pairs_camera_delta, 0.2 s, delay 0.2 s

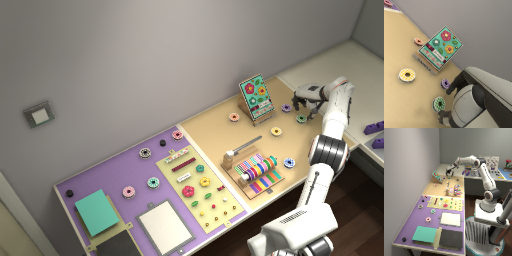R 507 -72 1736, 11 58 81, -58 -63 53, 33, tips 21 29 177, 21 104 178, 9 62 105, -14 57 94, -30 56 84. Base. Camera 2147, 0 -64 -77

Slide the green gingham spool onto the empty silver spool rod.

position x=+1 y=+12 z=+12 grip=-1 thumb thumb_x=+0 thumb_y=+0 thumb_z=+0 index index_x=+0 index_y=+0 index_z=+0 middle middle_x=+0 middle_y=+0 middle_z=+0 ring ring_x=+0 ring_y=+0 ring_z=+0 little little_x=+0 little_y=+1 little_z=-1 | base forward=+0 left=+0 turn_left=+0.0
